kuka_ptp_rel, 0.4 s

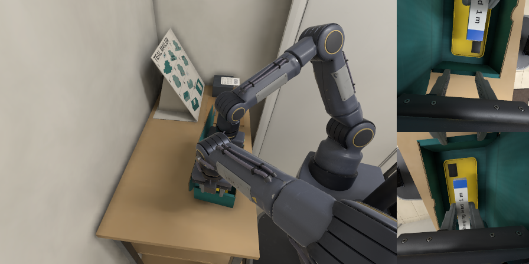R joints -25 40 11 87 -26 67 -46, 456 9 102, 1 1 -100, 100 6 1, 22. L joints 15 33 38 100 -37 64 -47, 458 130 84, 1 -11 -99, -100 -7 0, 48. Torso joints 420. Base. Camera 387 474 680, 23 -68 -70, -95 -33 0

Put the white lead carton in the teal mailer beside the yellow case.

R: PTP_REL {A1 0.81, A2 4.92, A3 -1.58, A4 3.02, A5 -2.22, A6 -7.91, A7 1.78}
R: GRIP(19.7)
L: GRIP(48.5)
